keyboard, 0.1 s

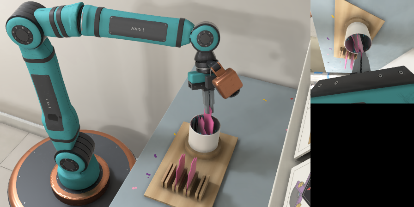R 165 820 885, 9 90 -43, 98 0 20, 2. Camera 1869, 0 67 74, 100 0 0

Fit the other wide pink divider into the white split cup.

> f9 x2
